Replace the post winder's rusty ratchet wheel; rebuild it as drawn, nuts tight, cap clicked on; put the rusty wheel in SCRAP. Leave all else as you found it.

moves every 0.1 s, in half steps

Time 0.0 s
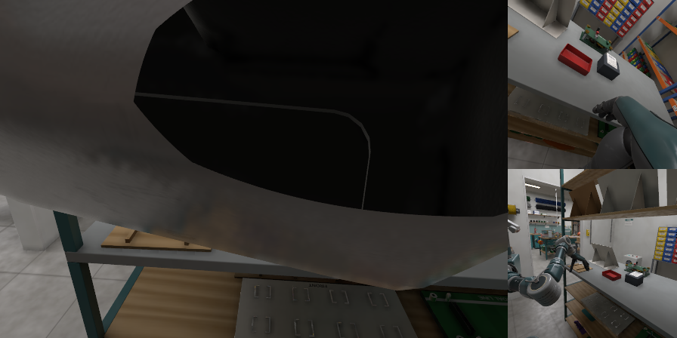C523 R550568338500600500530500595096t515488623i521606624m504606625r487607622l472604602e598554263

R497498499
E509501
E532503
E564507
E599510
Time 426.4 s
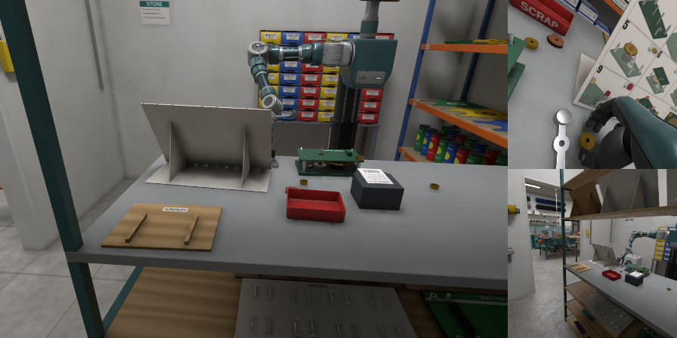C523 R515608530500600499457499410030t515525625i524570625m506570625r490540566l479539559e507513620

Rt500505499i500496500m500495500
Rt500504499i500496500m500495500
Rt500503500i500496500
Rt501507498i499497499m500496498
Rt503528489i498488496m499487494r500500497l500500498
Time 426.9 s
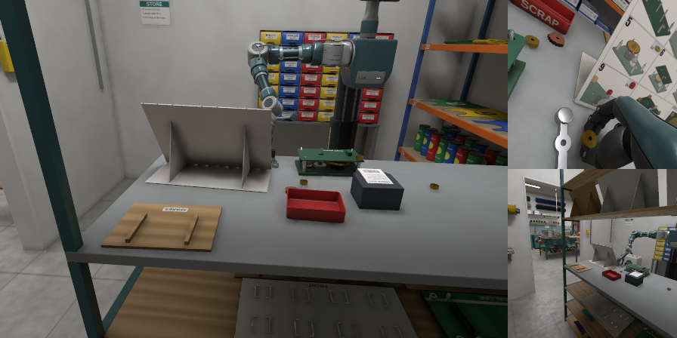C523 R515609530500600499457499410022t515528625i524565625m506565625r490540566l479539559e507513619

Rt506543478i497481493m499480490
Ri497480492m499479490r500500497l501500497
Rt504537482i497481493r500500497
Rt502529487i498485495m499483493l501501498
R502488502t501522492i498489497m499487495r500500497l500500498
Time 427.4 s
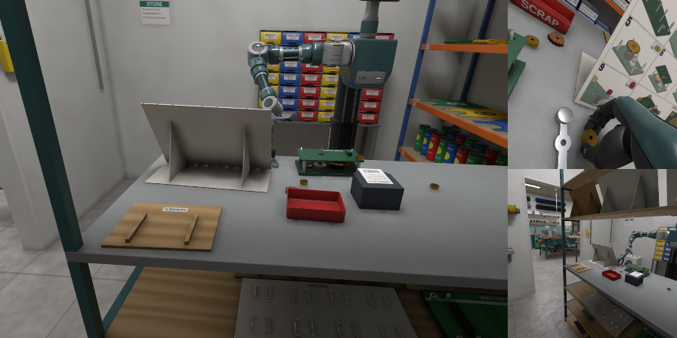C523 R515609530500600499457499410018t516532624i524564625m507565625r490540562l479539556e507513619

R502474502t500519493i499491497m499489496r500500497l500500498
R502452502t500517495i499492498m499490497l500500498
R504436502t499515496i499493498m500491497r500501497l500501498
R504428502t499514496l500501498
R508428502t500514496i499495499m500492497l500501498
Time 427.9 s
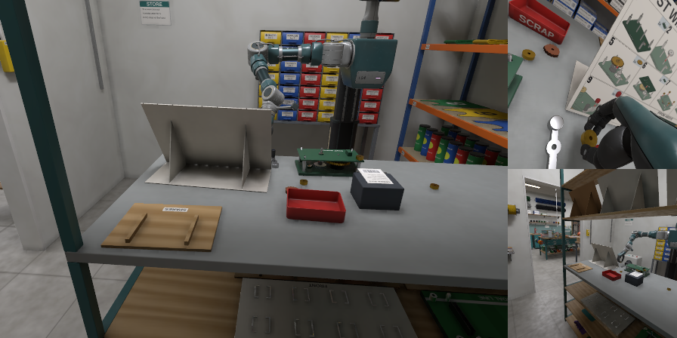C523 R515597530500600499457499410019t515530624i524564625m506565625r491541558l479540552e508513627

R520432501500498500500t500513496r499501499
R536438500500494500500r499501499l500501499
R560452499500482500500
R586468498500468500500t500512496r500501499e502506500
R604484499500462500500
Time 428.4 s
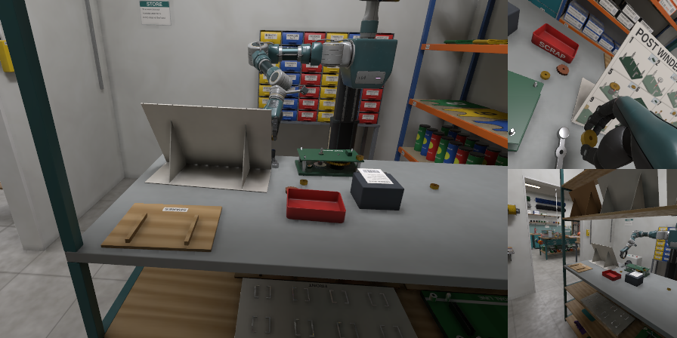C523 R527583530500600499469499405019t515530624i524564625m506566625r490542556l478542551e508513630

R612494498500464500500
R604500499502468500500t501516495i499494498m500491496r500501500
R590500499500472500500t501519494i499493498m500490496
R560506501500480500500t501521493i499492497m500489495
R532510502500490498500t501518494i499494498m500490496
